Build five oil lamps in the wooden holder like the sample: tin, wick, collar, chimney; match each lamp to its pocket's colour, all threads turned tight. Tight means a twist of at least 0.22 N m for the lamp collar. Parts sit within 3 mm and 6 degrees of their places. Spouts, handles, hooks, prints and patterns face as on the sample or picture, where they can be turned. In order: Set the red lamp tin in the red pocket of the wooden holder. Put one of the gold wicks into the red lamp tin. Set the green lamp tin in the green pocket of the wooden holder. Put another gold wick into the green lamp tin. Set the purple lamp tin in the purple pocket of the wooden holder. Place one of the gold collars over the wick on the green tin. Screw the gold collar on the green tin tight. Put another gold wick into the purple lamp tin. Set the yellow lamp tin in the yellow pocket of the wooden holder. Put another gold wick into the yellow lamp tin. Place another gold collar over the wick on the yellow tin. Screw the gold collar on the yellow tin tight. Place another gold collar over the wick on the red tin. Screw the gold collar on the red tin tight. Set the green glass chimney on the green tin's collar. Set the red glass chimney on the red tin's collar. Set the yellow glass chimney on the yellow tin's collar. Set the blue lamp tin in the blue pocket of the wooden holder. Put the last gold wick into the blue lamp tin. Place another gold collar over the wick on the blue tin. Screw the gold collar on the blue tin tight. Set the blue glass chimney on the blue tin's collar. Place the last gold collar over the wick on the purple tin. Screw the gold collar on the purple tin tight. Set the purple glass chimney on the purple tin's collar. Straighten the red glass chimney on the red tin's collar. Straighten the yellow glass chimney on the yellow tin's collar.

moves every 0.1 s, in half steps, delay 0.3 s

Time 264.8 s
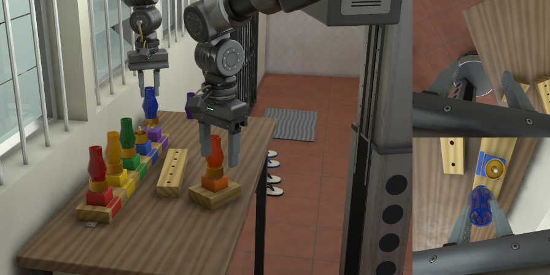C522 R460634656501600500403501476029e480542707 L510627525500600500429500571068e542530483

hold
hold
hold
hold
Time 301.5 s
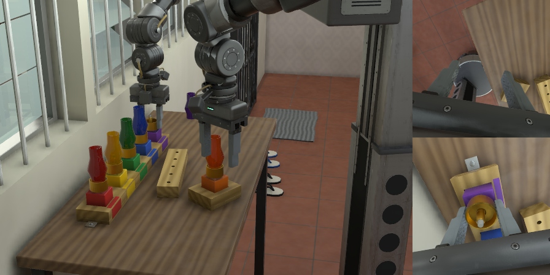C522 R460664672500600500594500466043e485556712 L511627525500600500429500571068e542530483

R500502500500606500500
R500502500500608500500
R500502500500608500500
R500502500500606500500
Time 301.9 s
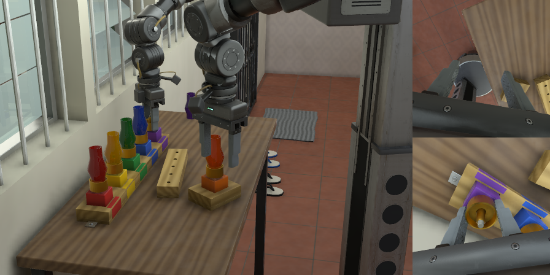C522 R460664672500600500544500410043e488561715 L511627525500600500429500571068e542530483

R500500500500606498500
R500500500500606498500e508518499
R500502500500608500500
R500502500500612500500
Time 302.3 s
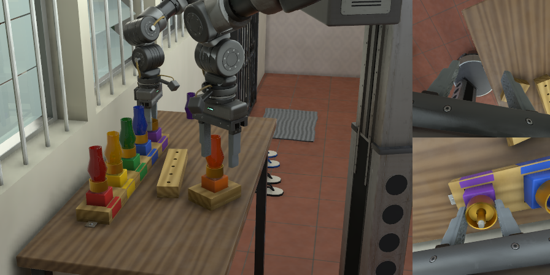C522 R460664672500600500479500402043e491567716 L511627525500600500429500571068e542530483

R500502500500608500500
R500500500500592500500
R500500500502576500500
R500502500502556500500
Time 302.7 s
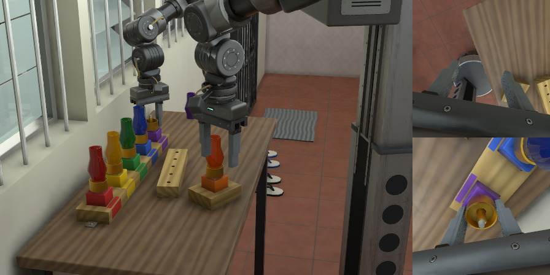C522 R460664672500600500413500450043e493571717 L511627525500600500429500571068e542530483

R500502500500538500500
R500502500500522500500
hold
hold
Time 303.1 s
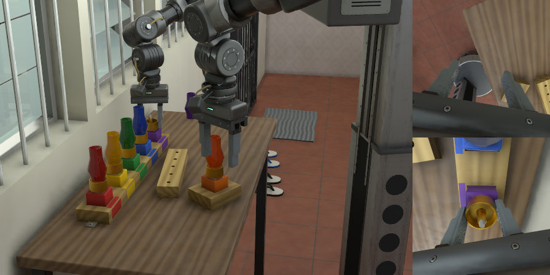C522 R460664672500600500400500501044e495574717 L511627525500600500429500571068e542530483

hold
R500500500500502500512
hold
hold
hold
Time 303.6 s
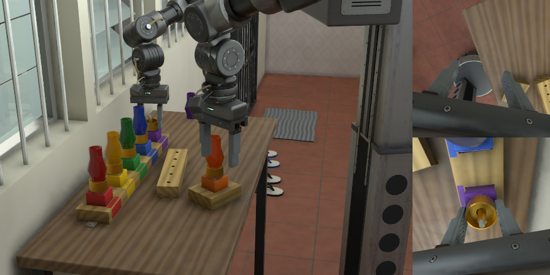C522 R460664672500600500400500509043e495574716 L511627525500600500429500571068e542530483

R500492500e494488503
R500476498500498500500e487474508
R500452500500496500500e480458514
R502432504500496498500e476444523
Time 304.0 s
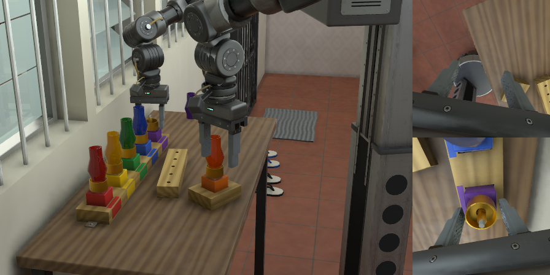C522 R460664672500600500401500510055e495574717 L511627525500600500429500571068e542530483

R509432523500494498500e480436539
R518450550500494500500e493438559
R529472575500492500493e507442576
R537490592500492498500e522454586
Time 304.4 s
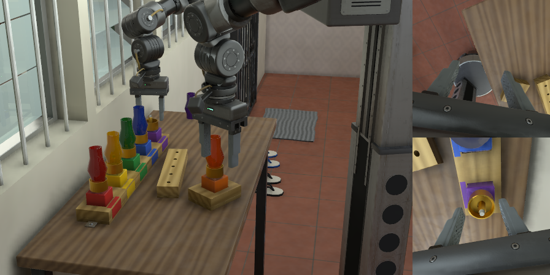C522 R460658672500600500400500508055e492567719 L511627525500600500429500571068e542530483

R540502600498492498500e536472588
R540508602500492500500
R540510602500492500500
R542512602500492500500
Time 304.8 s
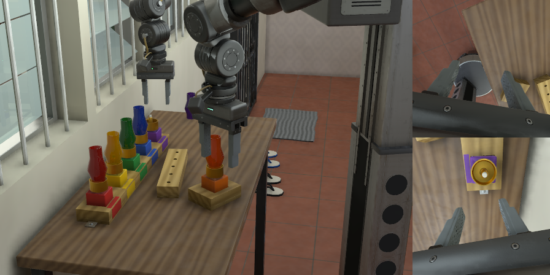C522 R465649686500600500400500503054e492555734 L511627525500600500429500571068e542530483

R540514602500492500500
R540514602500492500500
R540516600500494500500
R540516600500494500500
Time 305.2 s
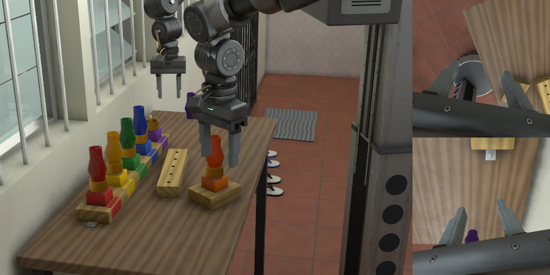C522 R474651706500600500400500497048e503553751 L511627525500600500429500571068e542530483

R540516598500492500500
R535514591500492500500
R529512575500494500500
R520508550500496500500
